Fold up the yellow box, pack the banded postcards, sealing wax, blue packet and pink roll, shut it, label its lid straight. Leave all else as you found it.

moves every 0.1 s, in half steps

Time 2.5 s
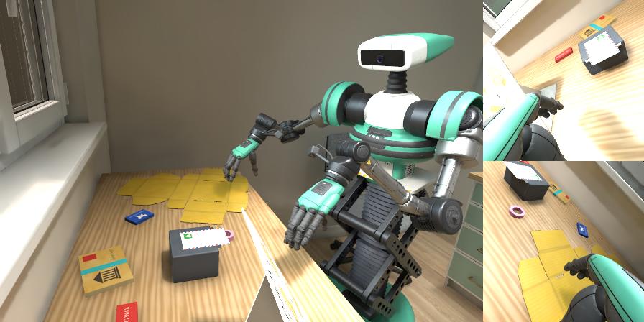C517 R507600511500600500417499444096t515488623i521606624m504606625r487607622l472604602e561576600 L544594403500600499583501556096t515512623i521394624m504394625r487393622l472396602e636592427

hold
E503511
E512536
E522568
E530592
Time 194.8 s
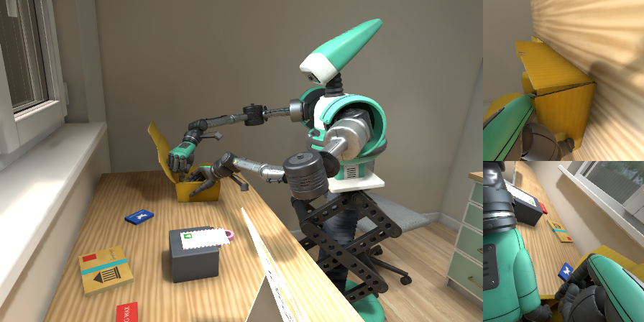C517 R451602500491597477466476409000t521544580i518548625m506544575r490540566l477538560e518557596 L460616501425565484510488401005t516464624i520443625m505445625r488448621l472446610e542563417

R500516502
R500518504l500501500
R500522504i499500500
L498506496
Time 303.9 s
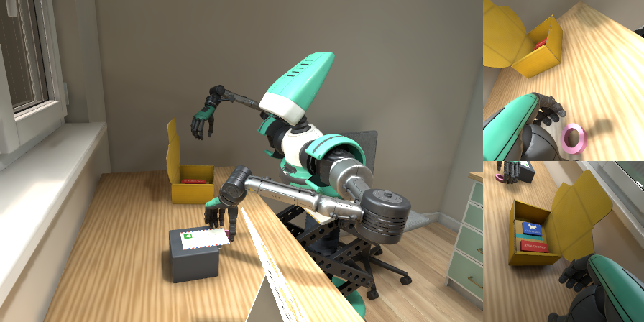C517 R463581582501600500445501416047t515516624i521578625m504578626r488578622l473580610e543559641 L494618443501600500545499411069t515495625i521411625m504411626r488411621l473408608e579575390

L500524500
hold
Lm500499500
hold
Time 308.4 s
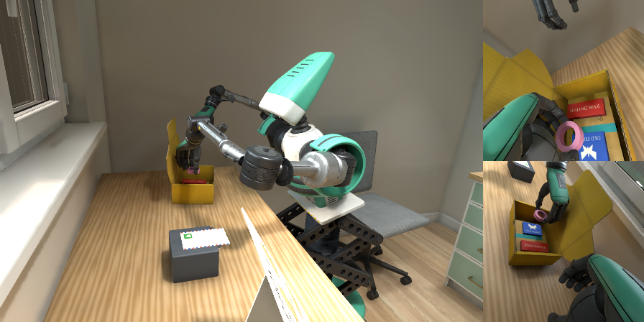C517 R463581582501600500445501416047t515516624i521578625m504578626r488578622l473580610e543559641 L459597515500600500548500412038t516481624i521427626m504430625r488435622l473433609e516563426

L503526499
L506554500
L506574500
L502572501e502526494
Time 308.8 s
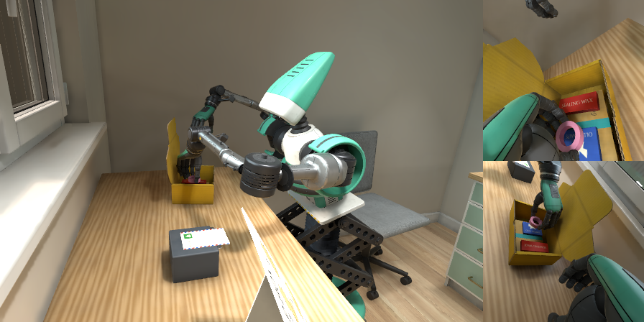C517 R463581582501600500445501416047t515516624i521578625m504578626r488578622l473580610e543559641 L459608515500600500548500413038t516481624i521427626m504430625r488435622l473433609e516567425

L500560500t500485497m501504499
L502540501
L503522499
hold
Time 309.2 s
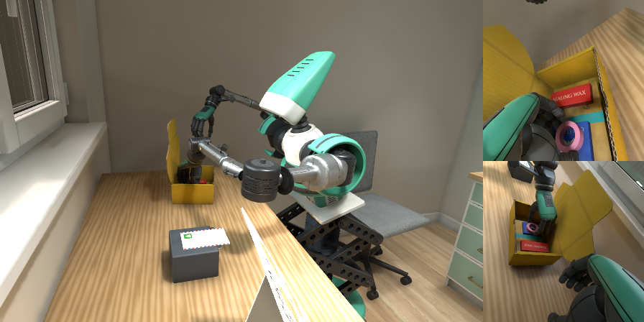C517 R463581582501600500445501416047t515516624i521578625m504578626r488578622l473580610e544559641 L459615515500600500548500413038t515481624i521427626m504430625r488435622l473433609e516570424

hold
Lt500492499i500506499m500502499
Lt500501500i500501500m500501500
Li500499500m500499500r500499500l500499500
L500502500t500501500i500498500m500498500r500498500l500498500
Lt500502500i500498500m500497500r500497500l500497500
Lt500503500i500497500m500497500r500496500l500496500
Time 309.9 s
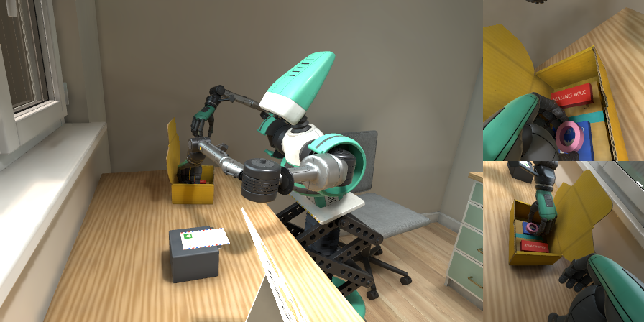C517 R463581582501600500445501416047t515516624i521578625m504578626r488578622l473580610e544559641 L459615515500600500548500413042t515483624i521425626m504428625r488433622l473431609e516570424

Lt500508500i500492500m500489501r500489500l500487500
Lt500512499i500491499m500485500r500488500l500484500
Lt500511499m500484500r500488500
Lt500502500m500488500r500492500l500494500
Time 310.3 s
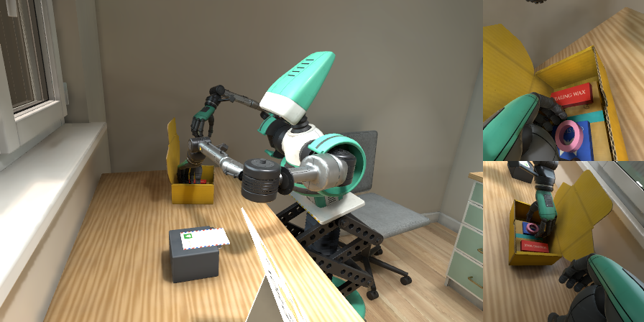C517 R463581582501600500445501416047t515516624i521578625m504578626r488578622l473580610e544559641 L459615515500600500548500413064t515494624i521416625m504414625r487420622l472415609e516570424

Lt500498501m500499500r500495500l500498500
Li500501500m500505500
Lt500498500i500501500
hold
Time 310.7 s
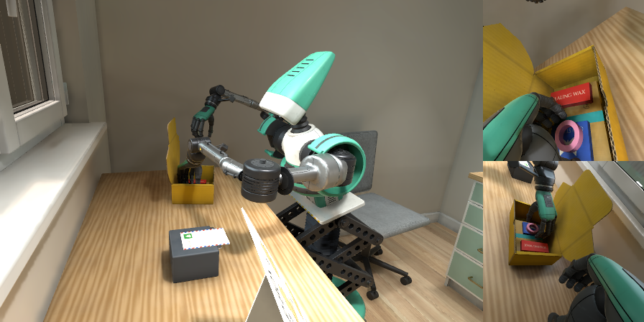C517 R463581582501600500445501416047t515516624i521578625m504578626r488578622l473580610e544559641 L459615515500600500548500413062t515492625i521416625m504415625r487415622l472413609e516570424

Lt500499500
hold
L500486500
L500460500
L500430500
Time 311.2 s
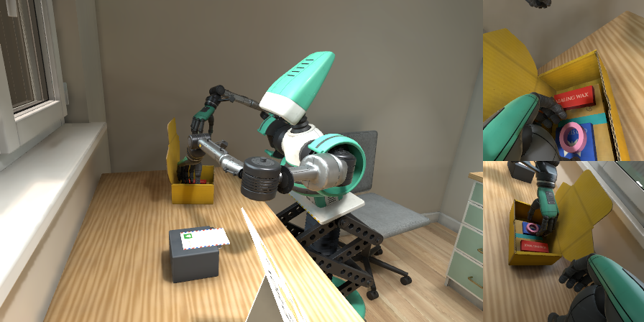C517 R463581582501600500445501416047t515516624i521578625m504578626r488578622l473580610e544559641 L459610515500600500548500413060t515491624i521416625m504415625r487415622l472413609e516569424

L500406500
L500418500e500460508
L500454500
hold
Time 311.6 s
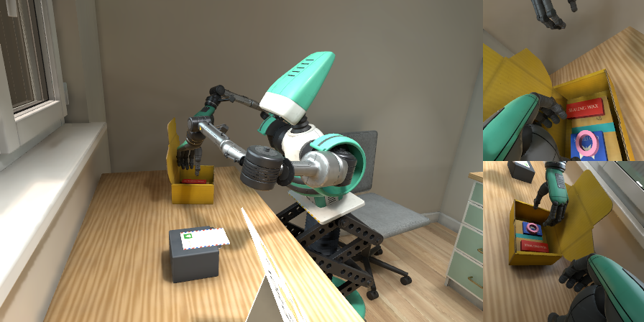C517 R463581582501600500445501416047t515516624i521578625m504578626r488578622l473580610e544559641 L459597515500600500548500412060t515491624i521416625m504415625r487415622l472413609e516563425

hold
hold
R498532499 L504460493500498500500
R494560500 L510428480500496500500
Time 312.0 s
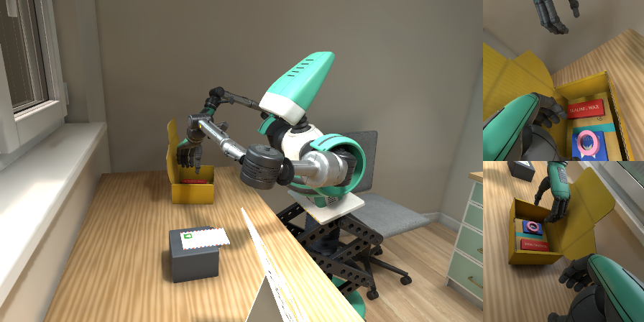C517 R463585582501600500445501416047t515516624i521578625m504578626r488578622l473580610e544559641 L460592514500600500549500413060t515491624i521416625m504415625r487415622l472413609e516562425

R496552501 L526436449500490500500
L541476421498486499500e552492432
R501500498499500502500 L551496403500484500500e569498419
L552500401500484500500
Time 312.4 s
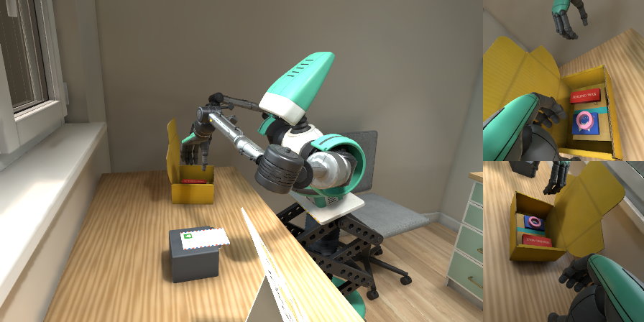C517 R462589582500600500445500416047t515516624i521578625m504578626r488578622l473580610e546559641 L468587499500600500557500418060t515491624i521416625m504415625r487415622l472413609e526559414

L551502403501484498500
L550502405499484497500
L550502405499484497500e592512438
L553502403501484498500e598510447
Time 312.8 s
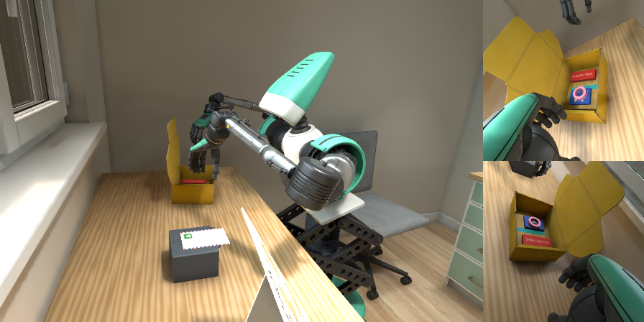C517 R462589582500600500445500416047t515516624i521578625m504578626r488578622l473580610e546559641 L478587479500600500566500425060t515491624i521416625m504415625r487415622l472413609e542562400

L553502403501482498500
L551502403499482497500
L551502403498484499500
L551502403498484499500
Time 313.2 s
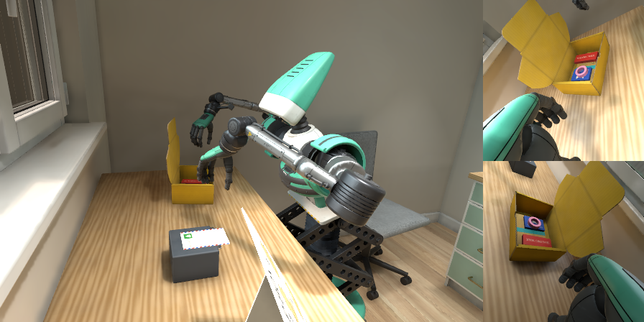C517 R462589582500600500445500416047t515516624i521578625m504578626r488578622l473580610e546559641 L487588462500600500574500433060t515491624i521416625m504415625r487415622l472413609e564565392

L551502403501484498500
L551502403501484498500
L551502403499484497500
L550502405498484499500
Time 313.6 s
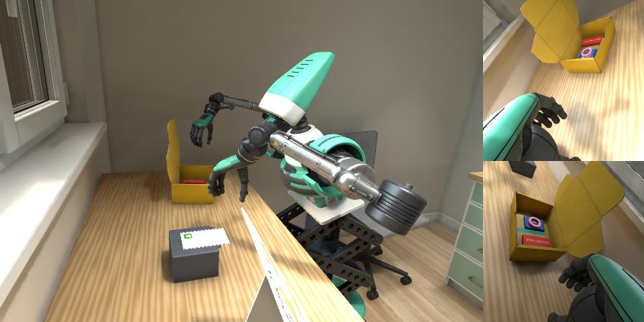C517 R462589582500600500445500416047t515516624i521578625m504578626r488578622l473580610e546559641 L498588442500600500581500442060t515491624i521416625m504415625r487415622l472413609e585569390

L548500404498484499500
L550502405500484500500
L551502403500482500500
L550502405501482498500e566514524
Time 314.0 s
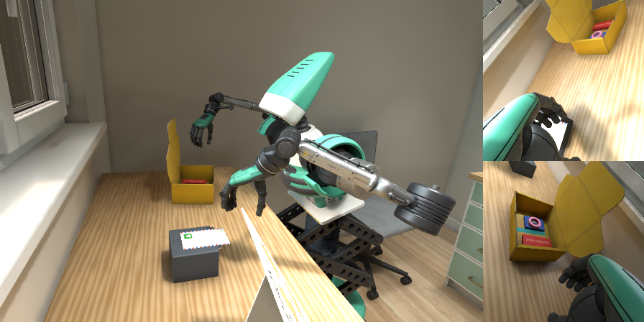C517 R462589582500600500446500416047t515516624i521578625m504578626r488578622l473580610e546559641 L509589420500600500588500453060t515491624i521416625m504415625r487415622l472413609e604572395

L550500405499484497500e554518523
L547500410498486499500e545516522
L531502440498490499500
hold
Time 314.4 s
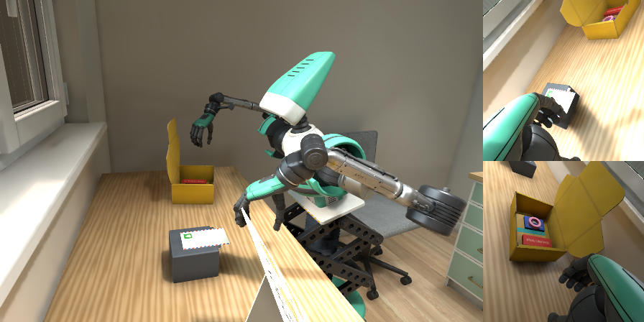C517 R462589582500600500446500416047t515516624i521578625m504578626r488578622l473580610e546559641 L517589405500600500592500461060t515491624i521416625m504415625r487415622l472413609e613574399

hold
hold
L500498500500500500500
hold
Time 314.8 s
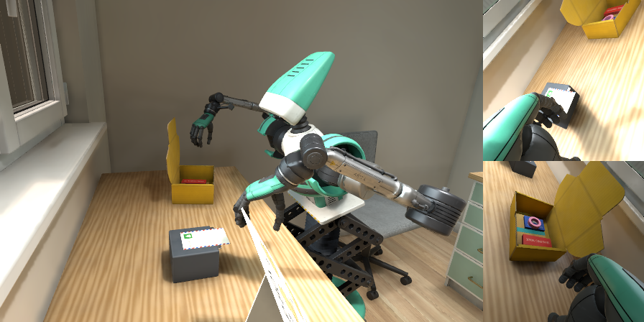C517 R462589582500600500446500416047t515516624i521578625m504578626r488578622l473580610e546559641 L517589405501600500592499461060t515491624i521416625m504415625r487415622l472413609e613574399

R502492501 L502492501e508488502
R502478501e504476501 L501478503499500502500e515454507
R504458501499500502500e505458504 L503458503e520422508
R504444501e503448505 L504446501e519410508
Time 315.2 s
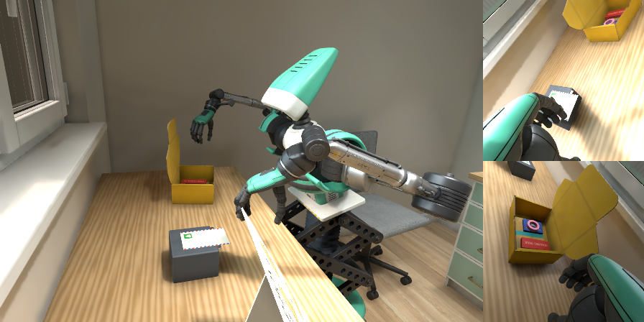C517 R463583582499600500446499416047t515516624i521578625m504578626r488578622l473580610e546555641 L517583406500600500592500461060t515491624i521416625m504415625r487415622l472413609e615567400

R502444501e500448506 L502444501e513416504
R500456500e496452505 L500456500e510426503
R498462499e498454506 L498462499e508432502
R496468499e498452506 L497468497e508432502
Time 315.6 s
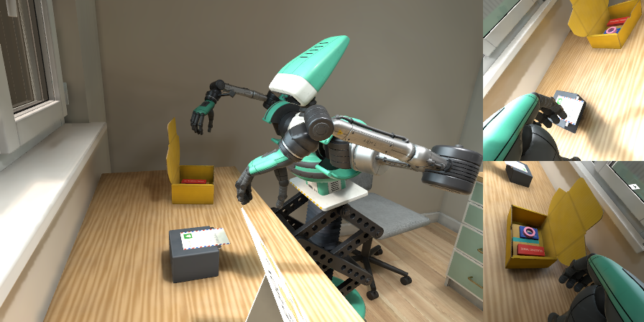C517 R463574582499600500446499416047t515516624i521578625m504578626r488578622l473580610e546544642 L517574406500600500592500461060t515491624i521416625m504415625r487415622l472413609e618551401

R496480499501500498500e497452503 L496480499e508436502
R498496499 L498496499501500498500e506460502
Le502486501
hold
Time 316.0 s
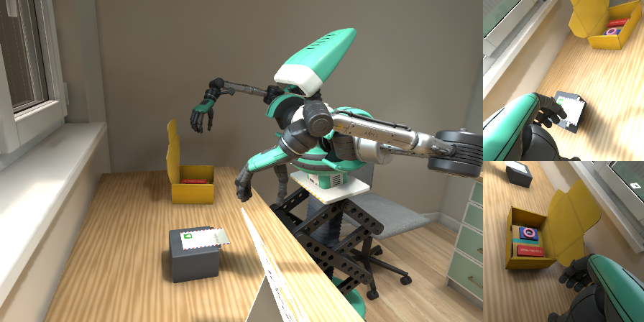C517 R462573582501600500446500416047t515516624i521578625m504578626r488578622l473580610e545538643 L517573405501600500592499461060t515491624i521416625m504415625r487415622l472413609e618542401

hold
hold
B499499497
B495497485
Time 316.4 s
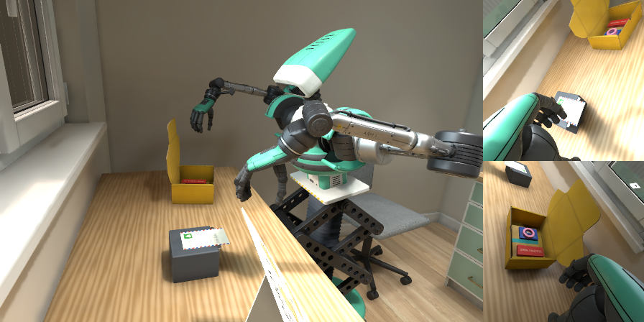C517 R463572583500600500445500416047t515516624i521578625m504578626r488578622l473580610e546538643 L516573406501600500592499460060t515491624i521416625m504415625r487415622l472413609e618542401

B489494467
B483490450
B481488441
B481489442
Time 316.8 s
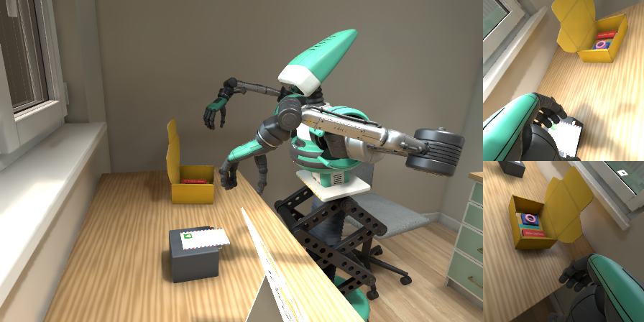C517 R478572606500600500434500425047t515516624i521577625m504578626r488578622l473580610e565538652 L506572423501600500585499448060t515491624i521416625m504415625r487415622l472413609e607542403

B484491452
B490494469
hold
hold
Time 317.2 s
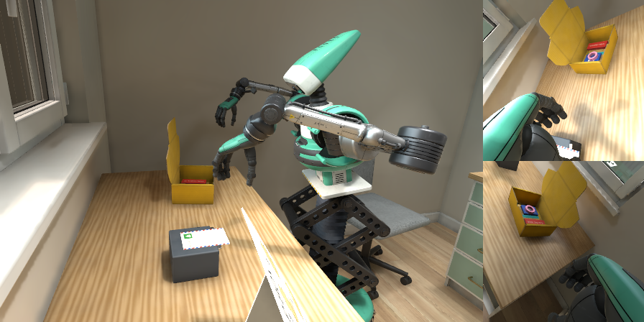C517 R488572617500600500428500430047t515516624i521577625m504578626r488578622l473580610e582538657 L501572433501600499581499442060t515491624i521416625m504415625r487415622l472413609e599542405

hold
hold
hold
hold
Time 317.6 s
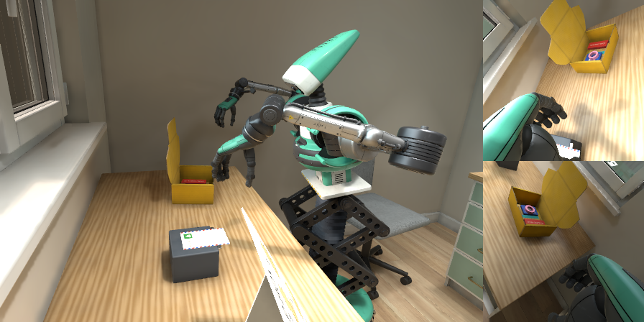C517 R487572616500600500429500430047t515516624i521578625m504578626r488578622l473580610e581538657 L501572432501600500581499442060t515491624i521416625m504415625r487415622l472413609e599542405

hold
hold
Li500499500
Lt500504501i500495501m500498501r500499500
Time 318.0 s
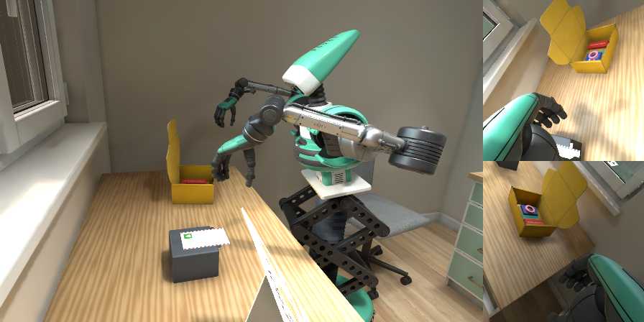C517 R486572616500600500429500430047t515516624i521578625m504578626r488578622l473580610e581538657 L501572432501600500581499442061t515491625i521415625m504415625r487415622l472413609e599542405

Lt500511500i500487501m500491501r500494501l500497499
Lt500517499i500486500m500484501r500487501l500492497
Lt500517498i500488499m500482500r500484500l500487495
Li500492498r500488499l500489495
